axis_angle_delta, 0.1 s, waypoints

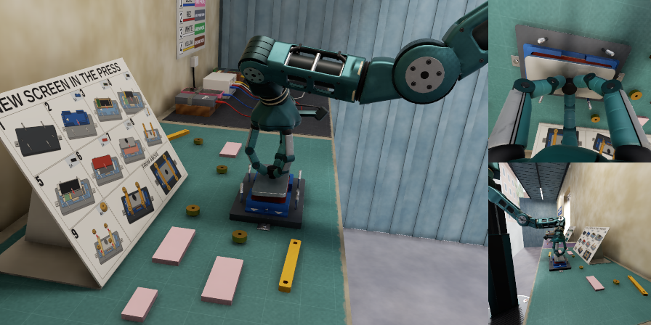R 420 362 74, -1 -4 -100, -71 70 -2, 16, tips 0 -16 150, 13 8 150, -16 9 151. Base. Camera -340 639 408, 89 -25 -37, -25 -97 5

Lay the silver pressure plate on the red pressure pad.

position: 0.0 -0.1 0.0; rotation: -0.94 0.13 -0.31 1.3; gripper: 1.6; thumb: 0.0 2.5 -1.6; index: -2.8 -1.9 -2.2; middle: 3.3 -2.3 -2.9
base: 0.0 0.0 0.0
